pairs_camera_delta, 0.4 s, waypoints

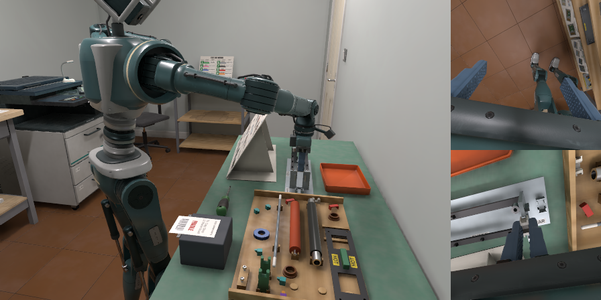R 265 59 1092, 0 94 35, -22 34 -91, 11. L -285 -297 1544, 1 94 35, 62 27 -74, 110. Base. Camera 532, -1 -94 -35

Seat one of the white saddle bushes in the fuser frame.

R: position x=+0 y=+6 z=+2 rotation rx=+0.0 ry=+0.0 rz=-0.1 grip=-11 | L: position x=+0 y=+0 z=+0 | base forward=+0 left=+0 turn_left=+0.0
